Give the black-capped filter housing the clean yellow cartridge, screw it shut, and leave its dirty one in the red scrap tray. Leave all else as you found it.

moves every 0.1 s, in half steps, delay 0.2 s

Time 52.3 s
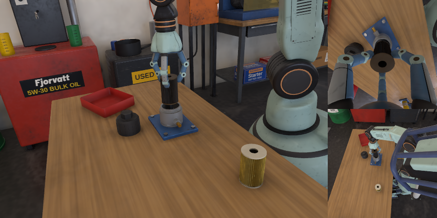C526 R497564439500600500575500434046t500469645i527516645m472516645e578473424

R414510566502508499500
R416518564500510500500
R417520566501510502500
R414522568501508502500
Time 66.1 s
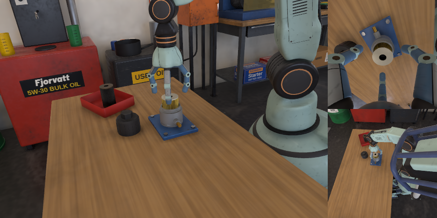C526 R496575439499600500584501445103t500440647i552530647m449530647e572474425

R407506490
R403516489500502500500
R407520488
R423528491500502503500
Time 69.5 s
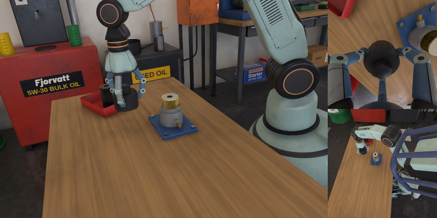C526 R463574434499600500581500442068t500455646i536521646m465520646e544483427

R586464510502502499500
R596484510
R597498511
R587516509499502498500
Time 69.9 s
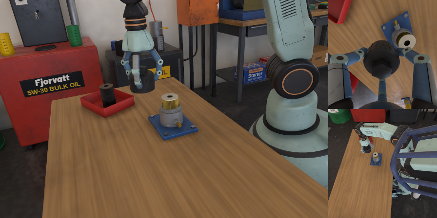C526 R479563436499600500580501441068t500455646i536521646m465520646e560476426

R572532508
R542542506
R514546502
R500544500502502499500
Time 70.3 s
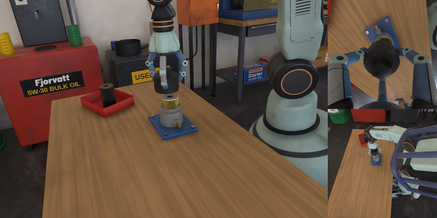C526 R497569438500600500580500440068t500455646i536521646m465520646e576473424

R500534500
R502524499
R500514500
R500508500
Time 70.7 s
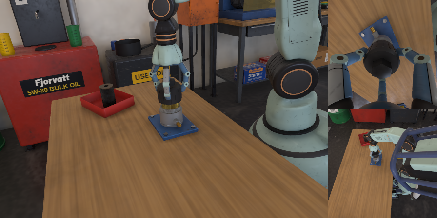C526 R497576438500600500579500439068t500455646i536521646m465520646e573473425

hold
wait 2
R500502500
R500508500
R500512500
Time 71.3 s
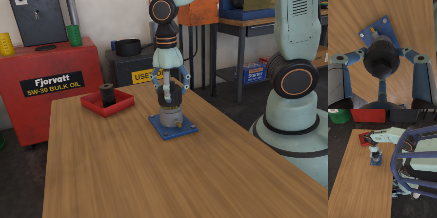C526 R497578438500600500579500439068t500455646i536521646m465520646e572474425

R500512500
R500512500
R500510500
hold
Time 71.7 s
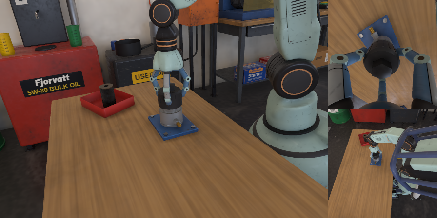C526 R497580438500600500579500439068t500455646i536521646m465520646e571474425

hold
R501500502500546500500t500522495i473482489m528485489
R501502502500592500500t500521495i474482490m527486490
R501502502500612500500i475483490m526486490
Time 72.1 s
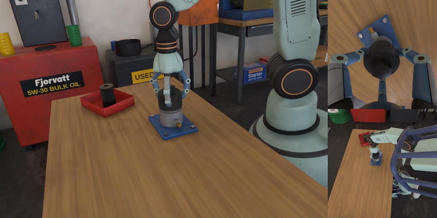C526 R497581438500600500577500436068t500455646i536521646m465520646e570474425

R501500502498612501500t500520496i475483491m525486491
R503502500498616501500
R504502502500616500500
R504502502499616498500
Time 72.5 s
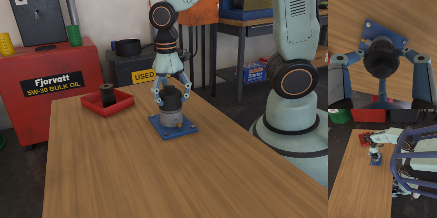C526 R497582438500600500505500400068t500455646i536521646m465520646e570474425

R506502501499614498500
R506502501500616500500
R506502498498616501500t500518496i477483491m525486491
R506502498498614501500i477483492m524486492
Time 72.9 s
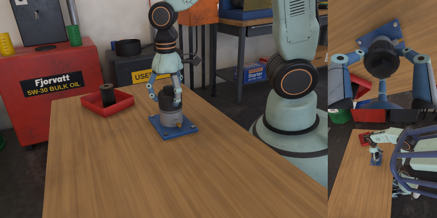C526 R497582439500600500427500432068t500456646i536521646m465521646e570474425

R506502498500614500500
R505502496500616500500
R505502496498618501500
R505502496498618501500
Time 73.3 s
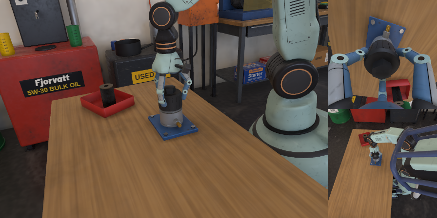C526 R497582439500600501400500510068t500456646i536522646m465521646e570474425

R504502495498614501500
R504502495498616501500t500516497i478483492m523486492
R504502495500616500500
R502502493500616500500
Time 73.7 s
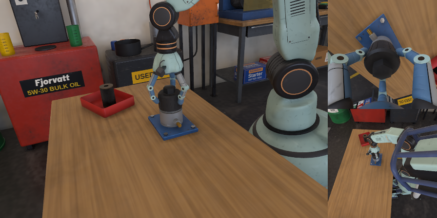C526 R497582439499600500443499582068t500456646i536522646m465521646e570474425

R501502494498614501500
R501502494498616501500
R499502496500606500500
R499500496500566500500
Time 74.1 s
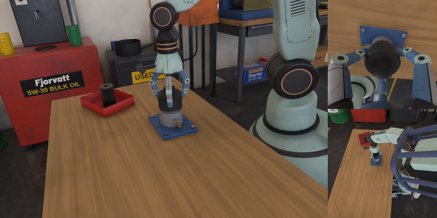C526 R497582439500600500515500599068t500457646i537522646m466522646e570474425

R500500497500522500500
hold
Rt500517497i475484492m522484492
R500500500
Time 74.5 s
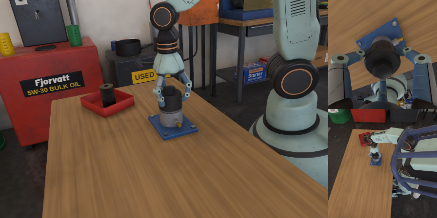C526 R498582439500600500561500579068t500456646i538521646m466522646e570474425

hold
hold
hold
R500500500
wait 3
Ri476485492m521486493
R499502498t500508499i488493498m510493498
R498502497500498500500t500499500i500500501m500500501
Rt500497500i502501500m498501500
R499502496500490500500t500495500i504501500m497502500
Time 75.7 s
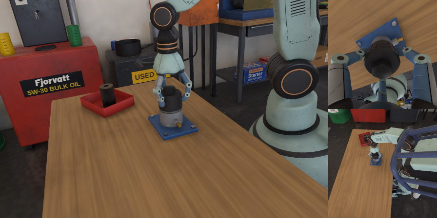C526 R498582439500600500561500580069t500455647i537522647m465521646e570474425

R500502497500454500500t500493500i506502499m492504499
R500500500500414500500t500497500m492504500
R500500500500392500500m495502500
R500500500500388500500i501501500
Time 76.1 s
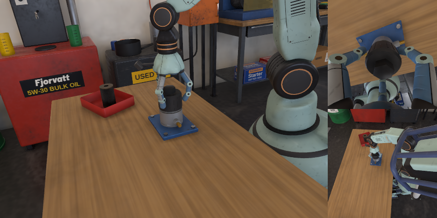C526 R498582438500600500530500595083t500449647i543524647m459525646e570474425

R500500500502386499500i499500500
R500500500502388499500
R500500500500386500500
R498500501500386500500
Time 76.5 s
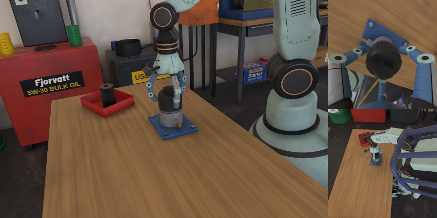C526 R498582438500600500458500591085t500450647i544525646m457525647e570474425

R498500501500386500500
R500500500500386500500
R500500500502386499500
R500500500502386499500
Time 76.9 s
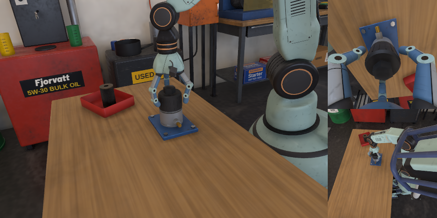C526 R497582439500600500404500527084t500450647i543525646m457525647e570474425

R500500500500388500500
R500500500500386500500
R500500500502386499500
R500500500502386499500
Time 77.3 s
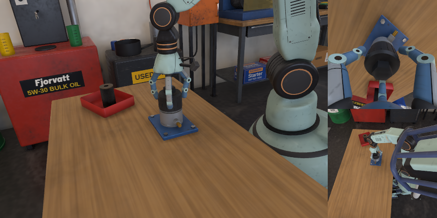C526 R497582439500600500417499445084t500450647i543525646m457525647e570474425

R500500500500386500500
R500500500500388500500
R500500500500386500500
R500500500502384499500
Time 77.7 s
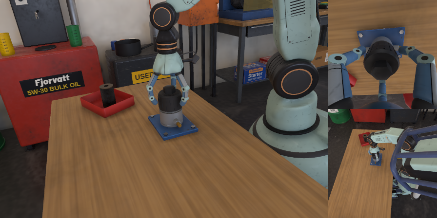C526 R497582439500600500486500401084t500450647i543525646m457525647e570474425

R500500500502390499500
R502500499500398500500
R500500500500436500500
R500500500
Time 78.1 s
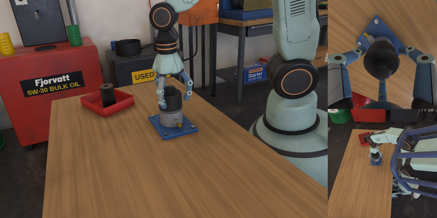C526 R497582438500600500565500424084t500450647i543525646m457525647e570474425

hold
hold
Rt500505500i496498500m504497500
R500500503500502500500
Rt500505500i496498500m504497500
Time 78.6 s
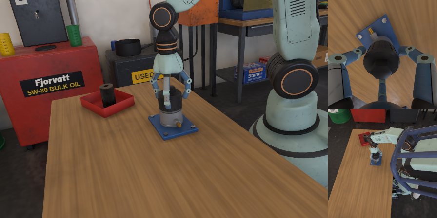C526 R497582438500600500578500437084t500450647i543525646m457525647e570474425

R498500501498510501500t500505500i496498500m504498500
R498500501498548501500t500501500i496498500m504498500
R500500500500588500500t500499500i496498500m504498500
R500500500500608500500t500511498i486492497m514491497
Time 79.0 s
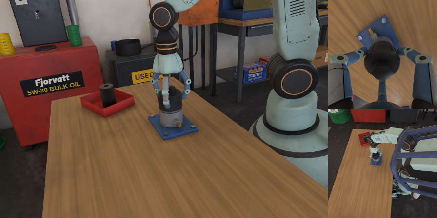C526 R497582439500600499572500431073t500455647i539522646m461522647e570474425

R500502500500614500500t500524494i472484490m528483490
R498502501500614500500t500533489i462479482m539477481
R500500500500616500500t500529491i465480485m536478484
R500500500500616500500t500525493i469483488m531480488
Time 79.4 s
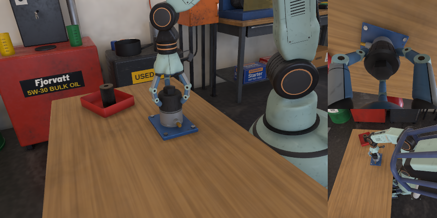C526 R497582439500600500501500400069t500457646i536521646m463522646e570474425

R500500500498614501500t500522494i472485490m528482490
R500500500498614501500t500520495i475486492m525483491
R500500500500614500500t500519495i476487492m524484492
R500500500500614500500t500518496i477488493m523485493
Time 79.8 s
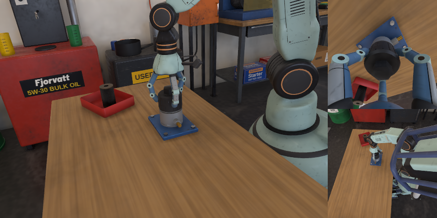C526 R497582439500600500424500435068t500458646i536521646m464523646e570474425

R501500502498616501500t500517496i478488493
R501500502498614501500m522485493
R500500500500614500500m522485493
R500500500500612500500
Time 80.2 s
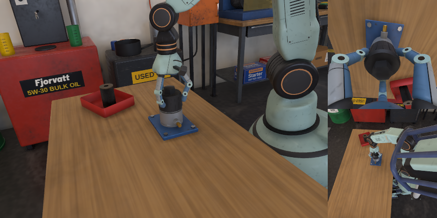C526 R497583439500600500401500515069t500458646i536521646m464523646e570474425

R501500502500616500500
R501500502498614501500
R501500502498614501500
R502500499500616500500
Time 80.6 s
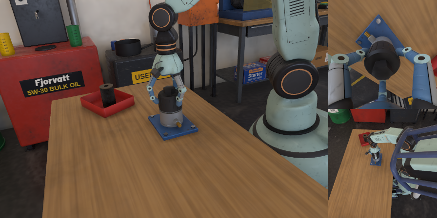C526 R497583439501600500447500585069t500458646i536521646m463523646e569474425

R502500499500616500500
R502500499500612500500
R502500499500602500500
R502500499500562500500
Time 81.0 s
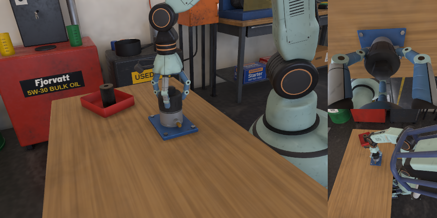C526 R497583439500600500530500595069t500457646i536521646m463523646e569474425

R502500499501522502500i477489493m523485493
hold
R500500500500500500500
Rt500513497i482492495m517489495
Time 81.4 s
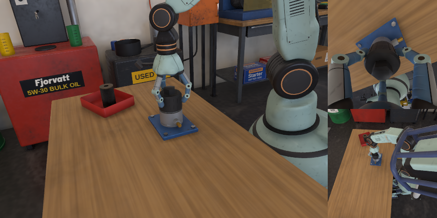C526 R497583439500600500564500577069t500457646i536521646m464523646e570474425

R502500499500498500500t500504499i494497499m506496499
Rt500499500i501500500m499501500
R502500499500496500500t500497500i503501500m498502500
R500500500500488500500t500495500i504502500m496503500
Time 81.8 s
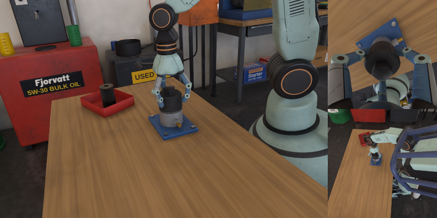C526 R497583439500600500564500577070t500456646i537521646m463523646e569474425

R500500500500452500500t500494500i506504500m494503500
R500500500500414500500i505503500m495501500
R500500500500392500500t500498500i503502500m497500500
R500500500500386500500
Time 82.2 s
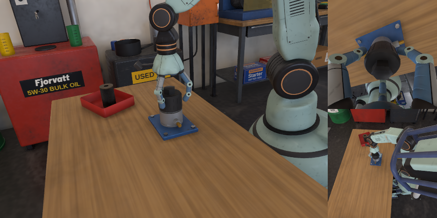C526 R497583439500600500534500594083t500450646i543525646m458526646e569474425

R500500500500386500500
R500500500500386500500
R500500500500384500500
R500500500500386500500
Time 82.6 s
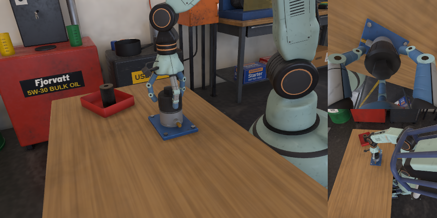C526 R497583439500600500460500592084t500450646i544525646m457525646e569474425

R500500500500386500500
R500500500500384500500
R500500500502386499500
R500500500502386499500
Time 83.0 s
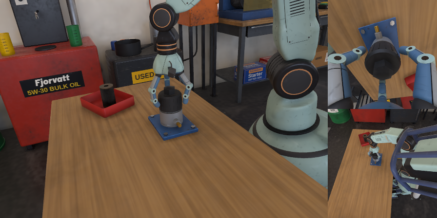C526 R497583439500600500404500530084t500450646i544525646m457525646e570474425

R500500500500384500500
R500500500500386500500
R500500500500384500500
R500500500500386500500
